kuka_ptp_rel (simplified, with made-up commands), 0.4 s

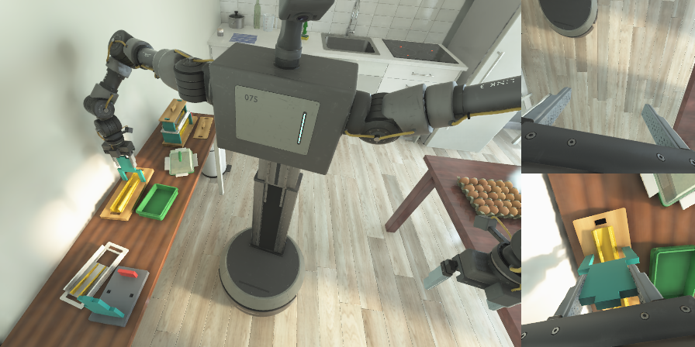R joints 89 116 -133 100 -46 -6 57, 88 -669 136, 2 1 -100, -24 97 0, 63. L joints -17 129 5 124 -56 22 138, 377 479 433, 0 0 -100, 0 100 0, 110. Torso joints 916. Base. Camera 668 116 936, -67 -18 -72, -31 95 5

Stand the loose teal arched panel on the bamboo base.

R: PTP_REL {A1 0.04, A2 -0.08, A3 -0.12, A4 -0.14, A5 0.06, A6 -0.05, A7 -0.05}
R: GRIP(79.6)
L: PTP_REL {A1 0.04, A2 0.05, A3 0.05, A4 0.11, A5 -0.01, A6 0.00, A7 0.12}
